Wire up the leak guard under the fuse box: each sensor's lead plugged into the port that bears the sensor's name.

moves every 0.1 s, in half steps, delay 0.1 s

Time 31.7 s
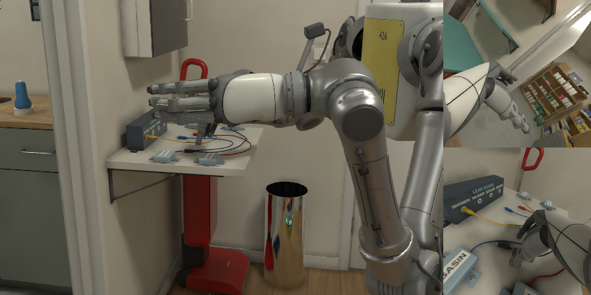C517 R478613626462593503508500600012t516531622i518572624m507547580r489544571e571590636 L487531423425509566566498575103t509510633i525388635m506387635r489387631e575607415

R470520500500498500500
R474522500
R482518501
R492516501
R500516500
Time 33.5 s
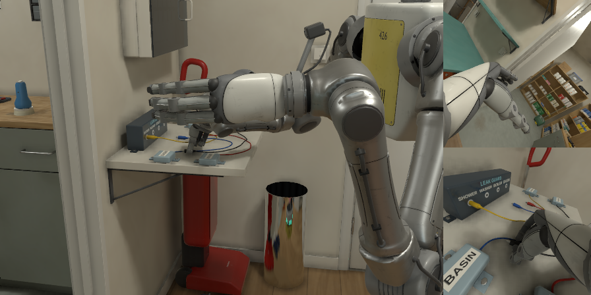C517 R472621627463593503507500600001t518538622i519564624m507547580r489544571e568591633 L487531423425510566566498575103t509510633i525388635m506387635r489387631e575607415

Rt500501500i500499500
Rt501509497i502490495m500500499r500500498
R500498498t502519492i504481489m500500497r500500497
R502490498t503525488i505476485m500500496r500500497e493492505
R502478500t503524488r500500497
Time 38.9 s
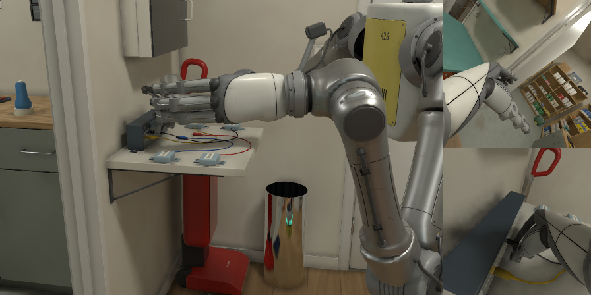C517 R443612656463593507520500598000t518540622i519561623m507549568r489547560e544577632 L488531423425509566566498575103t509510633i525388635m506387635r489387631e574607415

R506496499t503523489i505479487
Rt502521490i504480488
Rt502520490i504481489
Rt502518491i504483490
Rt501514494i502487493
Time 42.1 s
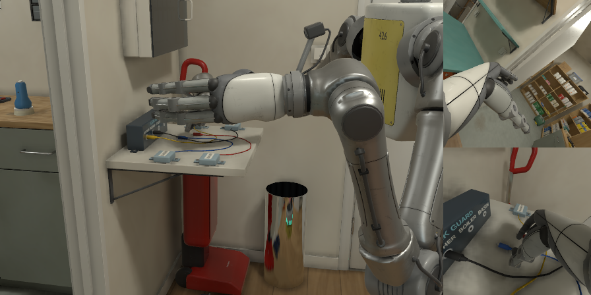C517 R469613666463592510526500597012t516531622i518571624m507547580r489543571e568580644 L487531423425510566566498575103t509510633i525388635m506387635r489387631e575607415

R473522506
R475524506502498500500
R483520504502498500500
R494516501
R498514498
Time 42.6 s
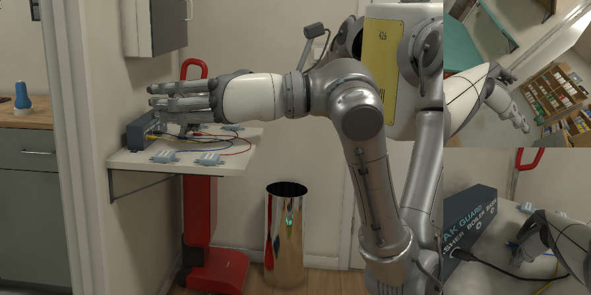C517 R463619667463592510525500597012t516531622i518571624m507547580r489543571e564581641 L487531423425510566566498575103t509510633i525388635m506387635r489387631e575607415

R502516498
R502510498e498498502
Re497496504
hold
Rt500503500i500496499m500500499r500500499
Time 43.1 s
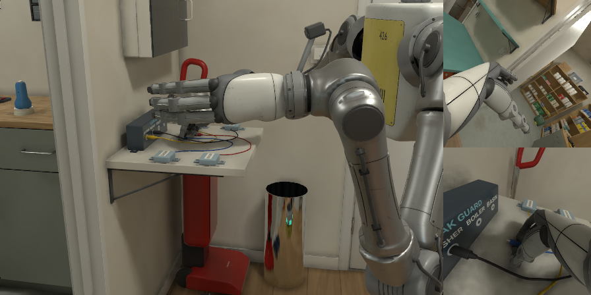C517 R463621667462592510525499597012t517531622i518571623m507547580r489543571e564581641 L487531423425509566566498575103t509510633i525388635m506387635r489387631e575607415

Rt500508498i501491497m500500497r500500497
Rt501516495i503484493m500500496
R502498500t502523492i504479490m500500496r500500497
Rt501517494i503485493m500500497r500500497
Rt500512497i501490496m500500497r500500497
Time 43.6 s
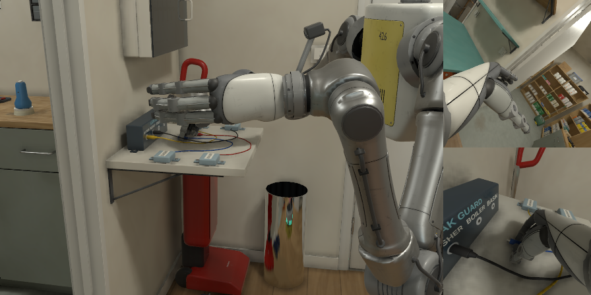C517 R463622667462592510525500597000t518539620i521561621m507547575r489543567e564581641 L487531423425510566566498575103t509510633i525388635m506387635r489387631e575607415

Rt500506499i499495499m500500497r500500497
Rt500506498m500500497r500501497
Rt500507498i501494498m500500497r500501497
Rt501509497i502492497m500500497
Rt501509497m500501498r500501498
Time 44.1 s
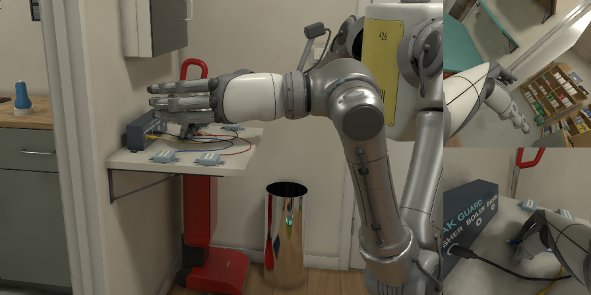C517 R463621667462592510525500597000t518539621i519562622m507547570r489544562e564581641 L487531423425510566566498575103t509510633i525388635m506387635r489387631e575607415

R502496498t501512496i502489495m500501498
R500488500t501509497i501492497m500501499r500501499
R500478500t500509497r500502499
R499468504t501509497
R499460508t501510497i501491496
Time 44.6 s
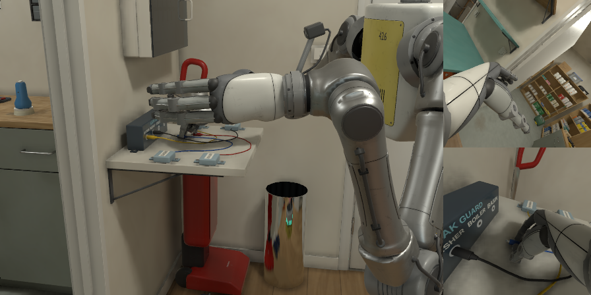C517 R463619667462592510524500597000t518539621i520562622m507548568r489547560e564580642 L487531423425510566566498575103t509510633i525388635m506387635r489387631e575607415

R494452515500498500500
R490450525
R491462547500496500500
R491480563500494500500e493468519
R489500561t501511496i501489495e492476513
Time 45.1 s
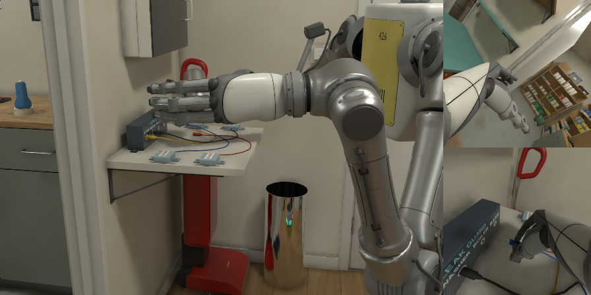C517 R460609676462592509522500598000t518539622i520562623m507548568r489547560e562574646 L487531423425510566566498575103t509510633i525388635m506387635r489387631e575607415

R487512549500498500500t502514494i502487493
R489520531t502516493i502485492
R491518517502498502500t502518492i502483491
R497510506t503521491i503481489
Rt502516494i502486493m500501499
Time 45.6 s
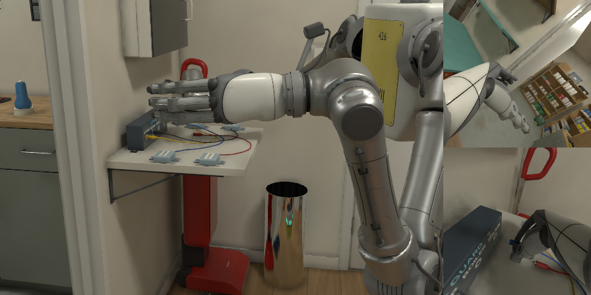C517 R457613686462592508520500598000t518540622i520561622m507548568r489547560e560573646 L487531423425510566566498575103t509510633i525388635m506387635r489387631e574607415

Rt502510496i502491496r499500499
hold
hold
Rr500500501
hold
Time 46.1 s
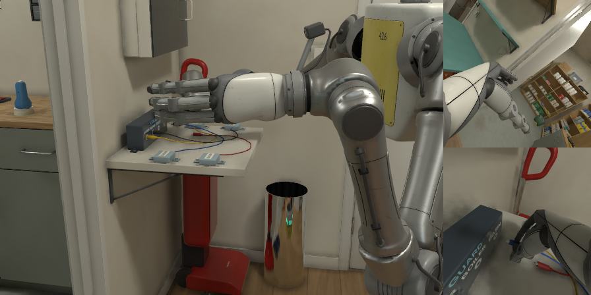C517 R457613686462592508520500598000t518539622i520561623m507549567r488547559e560573646 L487531423425510566566498575103t509510633i525388635m506387635r489387631e575607415

hold
R503496496
hold
R502496498
hold
R494496501500502498500
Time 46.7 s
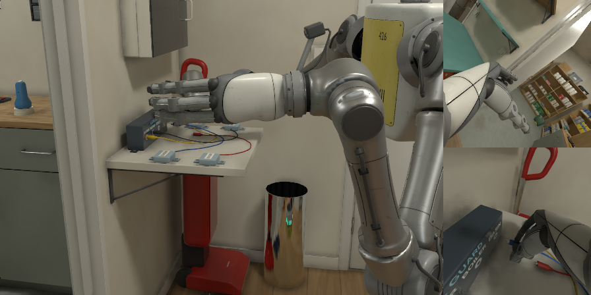C517 R457613686462592508520500598000t518539622i520561623m507549567r488547560e560573646 L487531423425510566566498575103t509510633i525388635m506387635r489387631e575607415

R479496503
R473496504498502498500
R475496504500502498500
R479496503
R486496502
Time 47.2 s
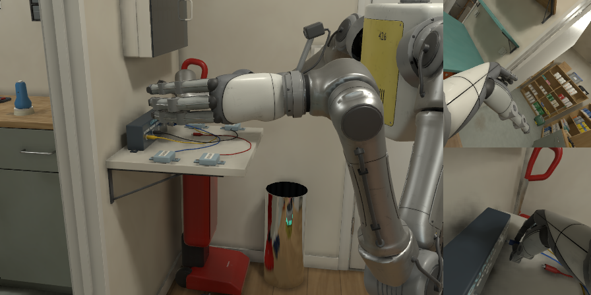C517 R451613687464593508521500598000t518539622i520561623m507549567r488547560e552571643 L487531423425510566566498575103t509510633i525388635m506387635r489387631e574607415

R492496501500500500500
hold
Rt502513495i501488494m500500501
Rt503515494i502486493
Rt503517492i503484491
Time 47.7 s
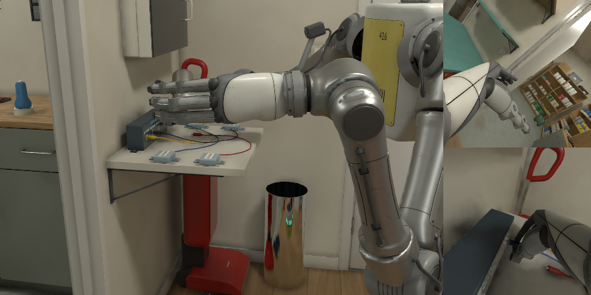C517 R450613687464593508521500598000t518539622i519561623m507549568r488547560e550571642 L487531423425510566566498575103t509510633i525388635m506387635r489387631e575607415

Rt503520491i504482489
R496496499t504529484i505474481m500499500
R492498499t505533481i506471478
R490498499t505534481i507470478
R488496500t505534481
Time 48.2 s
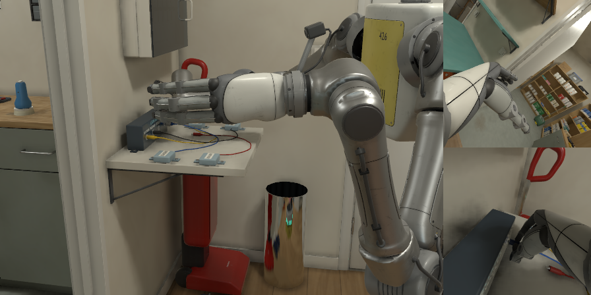C517 R449613687464593508522500598000t518540622i519561622m507548568r488547560e549571641 L487531423425509566566498575103t509510633i525388635m506387635r489387631e574607415

R486496502t505534481
R484498502t505533480i507470477
R486496502t505533480
Rt504533481
R488496502t504534481i507470478
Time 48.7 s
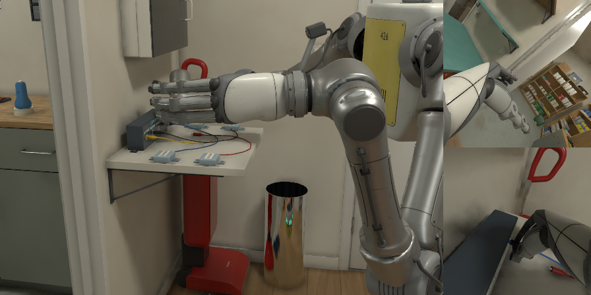C517 R447613687464593508522499598000t518540622i519561622m507548568r488547560e547570640 L488531423425509566566498575103t509510633i525388635m506387635r489387631e574607415

Rt504534481
Rt504534481
R494496501t503529484i506473482
R502496498t503526487i505476485
R507496497t503523489i505479487
R507496497t502521490i504480488
Rt502520491i504481489
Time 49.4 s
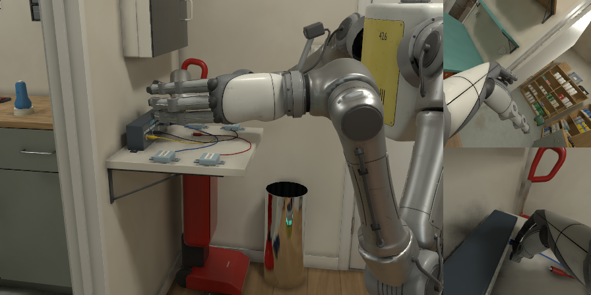C517 R448613687464593508521499598000t518540622i519561623m507548568r488547560e548571641 L487531423425510566566498575103t509510633i525388635m506387635r489387631e574607415

Rt502519491i504482490
Rt501514494i502487493m500501499
R500498498t500507497i501493497
R496498499t500501500i500499500m500499500
Rt500499500i500501500m500499501
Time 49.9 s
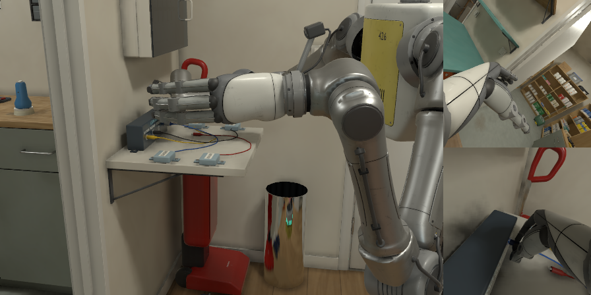C517 R448612687464593508522500598000t518539622i519562623m507548567r488547560e548571641 L487531423425509566566498575103t509510633i525388635m506387635r489387631e575607415

hold
Ri500501500
Rt500499500i500501500
R500498498t499495500i499505500
Rt499492500i499508500m500499506r500498505
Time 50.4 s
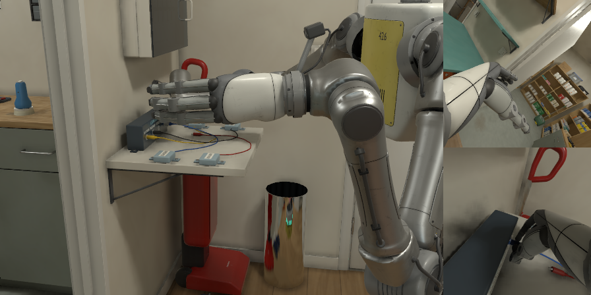C517 R447613687464593508521500598004t517536622i519565623m507548568r488547560e548571640 L487531423425510566566498575103t509510633i525388635m506387635r489387631e575607415

R506490499m500498508r501497507
R512480498t500497500i500502500m500499508r501497507e508490511
R521470495m499500506r500499505
R531462493r500500504
R542466490m500501502r500500503
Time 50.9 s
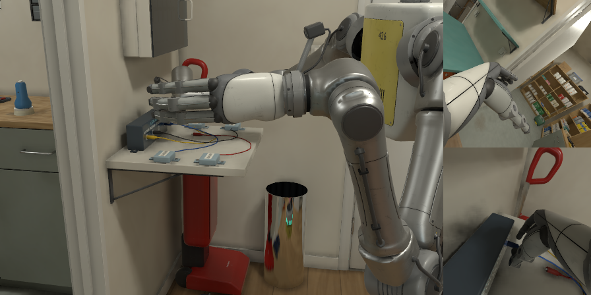C517 R451607687464593509522499598012t516531622i518570623m507546579r489544570e552569644 L487531423425510566566498575103t509510633i525388635m506387635r489387631e575607415

R551480485
R563498481m500500501
R576512477
R585520474e578518518
R583522474e579516516
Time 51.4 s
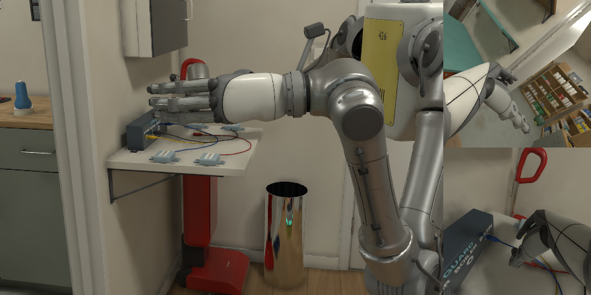C517 R470608681463593509521499598012t516531622i518570623m507547580r489544571e569573649 L487531423425510566566498575103t509510633i525388635m506387635r489387631e575607415

R574520477e567514510
R562518481e556514504
R547512485500502500500e542510502
R534508487
R522504491498500500500
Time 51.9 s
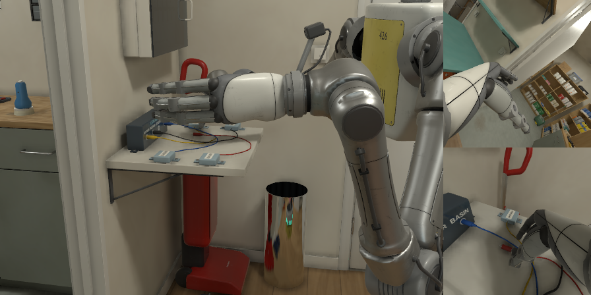C517 R482612677463592509522499598012t516531622i518570623m507547580r489544571e584576651 L487531423425510566566498575103t509510633i525388635m506387635r489387631e575607415

hold
hold
R502498498
hold
R494498499
R482496499
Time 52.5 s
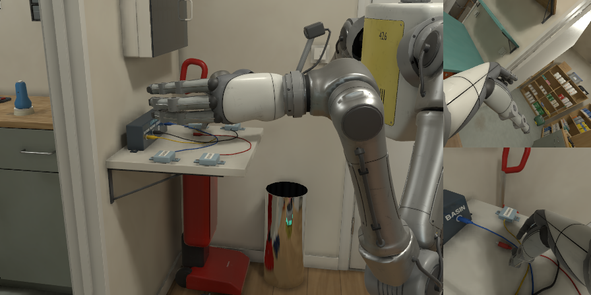C517 R483612676463593508522500598012t516531622i518570623m507547580r489544571e584576651 L487531423425510566566498575103t509510633i525388635m506387635r489387631e575607415

R464494499
R447494500
R439496499e439496487
R443498500e441494487
R458508500
